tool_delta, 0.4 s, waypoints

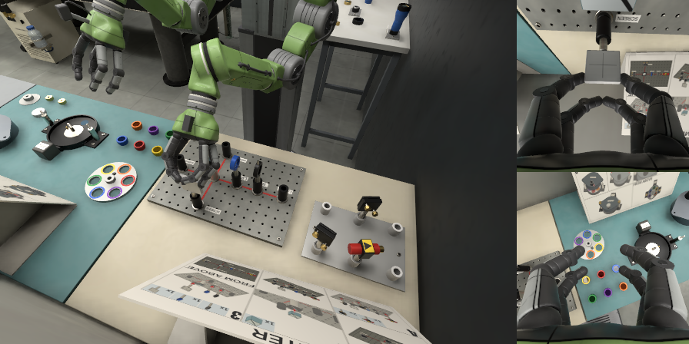R -387 345 540, -39 79 -48, -77 0 64, 50, tips 18 -33 147, 18 33 147, -18 33 147, -18 -33 147. L -153 444 324, -24 69 -68, 94 0 -33, 44, tips 19 29 147, 18 -31 146, -18 -7 140, -18 7 141. Base. Camera 586, 1 79 62, 100 -1 0

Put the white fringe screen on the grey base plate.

R500500500500500500501t500500500i500500500m500500500r500500500 L501499499500500500502t500502500i500498500m500498500r500502500 B500500500
